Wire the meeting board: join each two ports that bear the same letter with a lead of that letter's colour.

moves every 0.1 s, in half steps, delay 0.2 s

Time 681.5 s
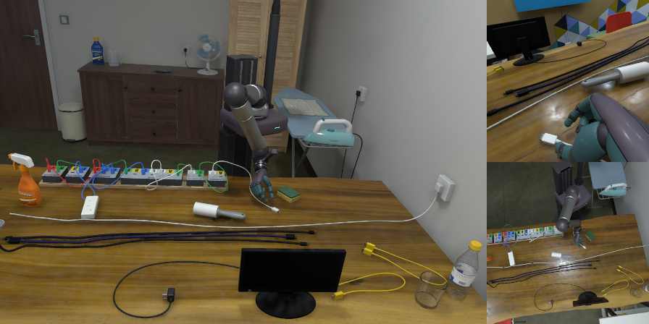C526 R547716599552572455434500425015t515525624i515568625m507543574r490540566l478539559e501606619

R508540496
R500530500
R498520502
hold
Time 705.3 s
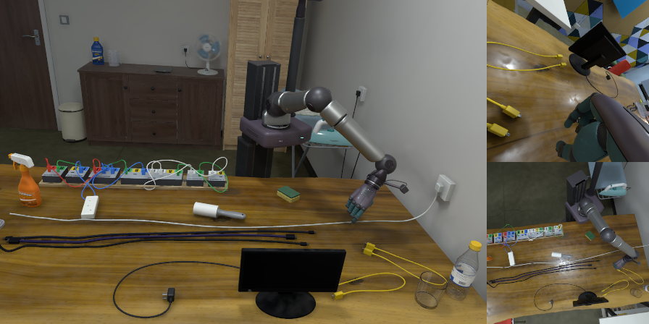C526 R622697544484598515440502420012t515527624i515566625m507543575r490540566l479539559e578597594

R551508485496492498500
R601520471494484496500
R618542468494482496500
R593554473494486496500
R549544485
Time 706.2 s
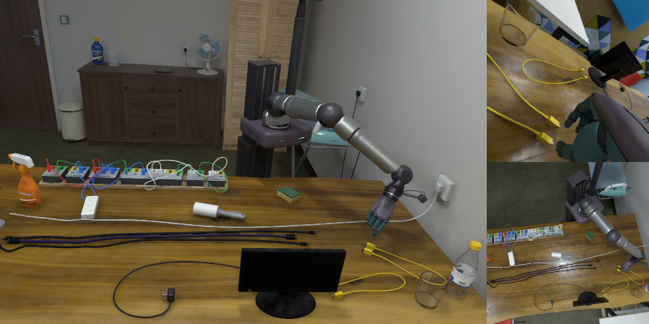C526 R642706538485598509448500414012t515527624i515566625m507543575r490540566l479539559e593612596

hold
hold
R496498502
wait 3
R500532498500498498500
R502562496
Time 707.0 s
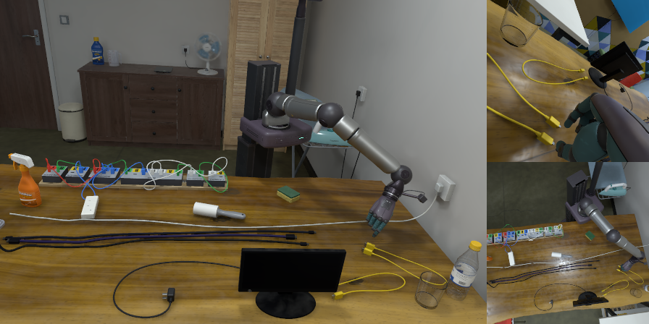C526 R642706538485598509448500414012t515527624i515566625m507543575r490540566l479539559e593612596

R502580498500498498500
R500568498498500496500
R498552502
R498536502
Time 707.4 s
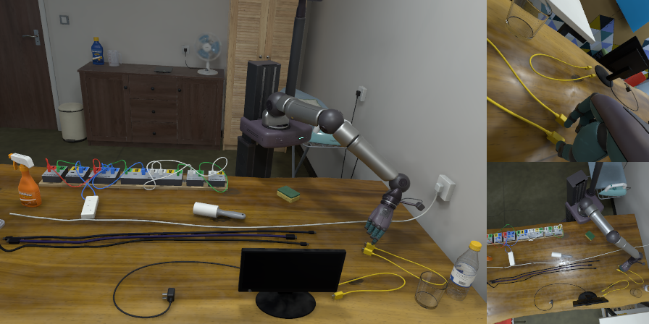C526 R642719537486599509449500414012t515527624i515566625m507543575r490540566l479539559e595621596

R498520502
R498508500
hold
hold
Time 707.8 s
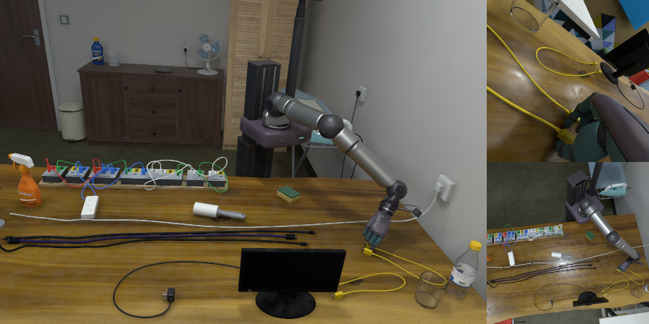C526 R642723538487599508449500414012t515527624i515566625m507543575r490540566l479539559e596624596

hold
Rt500505500i500496500
hold
Ri500496500
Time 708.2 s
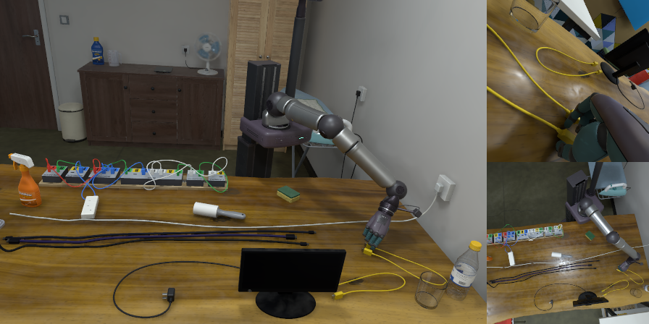C526 R642723537487599508449500414009t515530624i515565625m507543575r490540566l479539559e596624596

Rt500504500i500496500
Ri500496500
Rt500504500i500496500
Rt500504500i501496500
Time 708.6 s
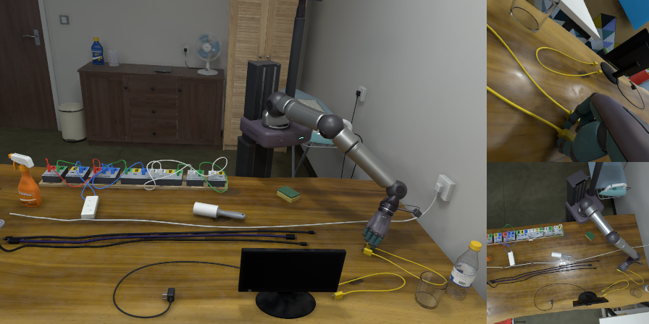C526 R642723537487599508449500414003t515534624i516560625m507543575r490540566l479539559e595624596

Rt500501500i500499500
Rt501507498i501493498m500500498r500500499l500500499
Rt501514495i502486495m500500497r500500497l501500497
Rt502518493i503482493m500500497
Rm500500497r500500497
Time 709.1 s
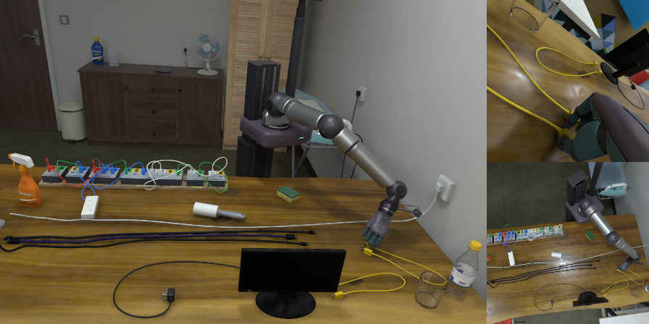C526 R642723537487599508449500414000t515535624i516559626m507543574r490540566l479539559e596624596

Rt502517494i503481493m500500497r500500497l501500497
Rm500500497
Rm500500497r500500497
Rm500500497r500500497l500500498
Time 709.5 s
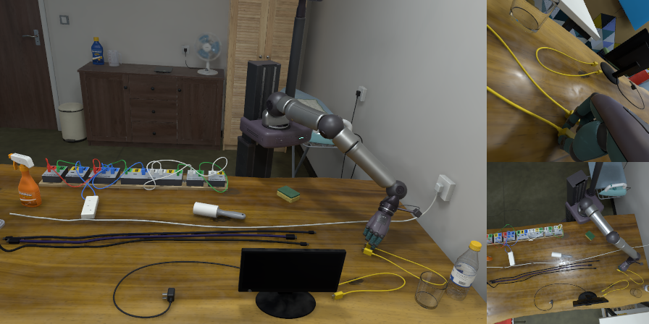C526 R642723537487599508449500414000t515537624i516558625m507543570r491540562l479539555e595624596

hold
Rm500500497r499501497l500501498
R498494502
R498484502
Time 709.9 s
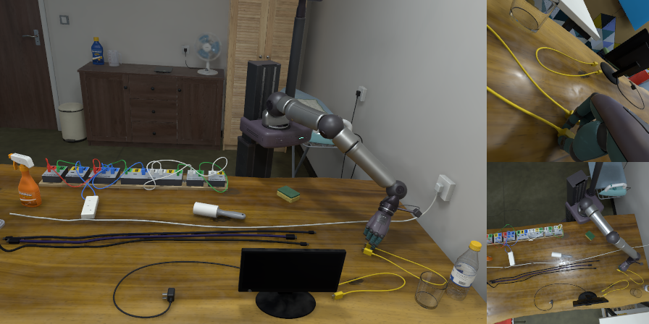C526 R642723537487599508449500414000t515536624i516557626m507544566r491540558l479539553e595624596

R494464502m500501498r500501499l500501499
R490438505
R479418513
R463404524m500501499r500502499l500501499
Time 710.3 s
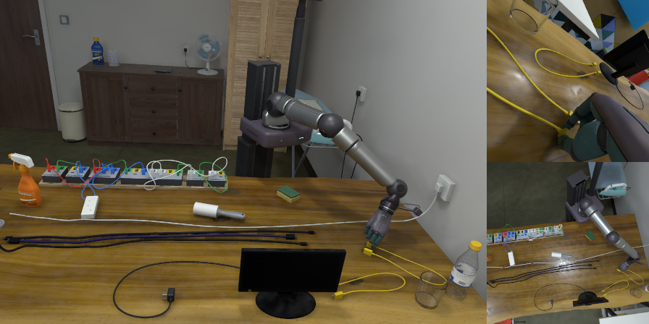C526 R642718538487599508449500414000t515536624i516557626m507544564r490541557l479541551e594620596

R444404535
R428414546
R417430555
R409446561502502500500
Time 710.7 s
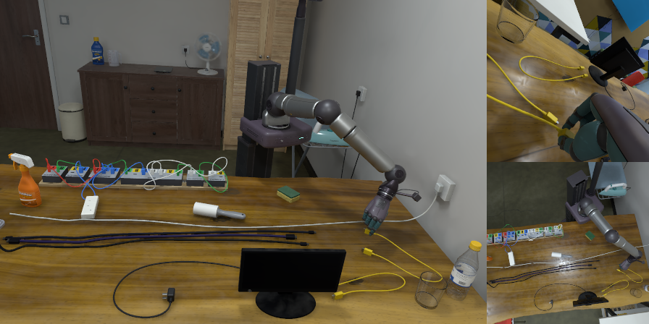C526 R636703542487599508449500414000t515536624i516557626m507545563r490543556l478542550e584601595

R403460565
R399472567502504502500
R397482568
R397490568
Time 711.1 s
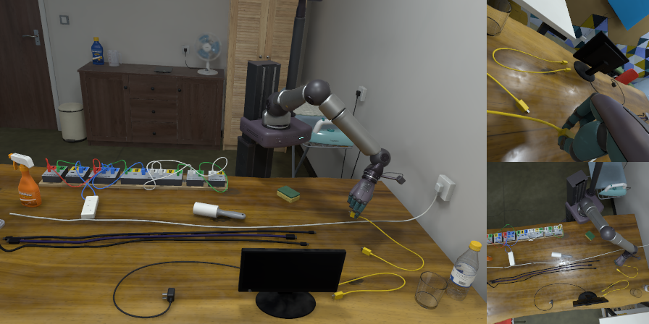C526 R618694554487599508448500414000t515536624i516557626m507546563r490543556l478542550e572585597

R397496568500502500500
R398502570500502500500
R398510570
R400516569502502500500
